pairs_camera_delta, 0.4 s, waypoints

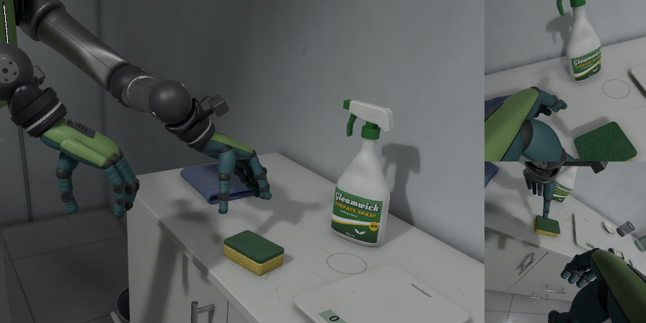R -211 61 780, -4 94 34, 98 -2 19, 50, tips 15 14 124, 21 79 125, 4 79 125, -12 80 122, -28 82 109. L 6 68 973, 22 97 6, -73 20 -66, 92, tips 15 7 124, 21 -97 127, 4 -101 125, -13 -102 122, -28 -101 104. Camera 497, 5 -94 -35

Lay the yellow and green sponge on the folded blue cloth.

R: position x=+0 y=+0 z=+0 rotation rx=+0.1 ry=+0.0 rz=+0.0 grip=+1 thumb thumb_x=+0 thumb_y=+0 thumb_z=+0 index index_x=+0 index_y=+0 index_z=+0 middle middle_x=+0 middle_y=+1 middle_z=+0 ring ring_x=+0 ring_y=+0 ring_z=+0 little little_x=+0 little_y=+0 little_z=+0 | L: position x=+13 y=+40 z=-36 rotation rx=-0.5 ry=-0.3 rz=-1.6 grip=+1 thumb thumb_x=+0 thumb_y=+1 thumb_z=+0 index index_x=+0 index_y=-4 index_z=-1 middle middle_x=+0 middle_y=+0 middle_z=+0 ring ring_x=+0 ring_y=+0 ring_z=+0 little little_x=+0 little_y=+0 little_z=+0
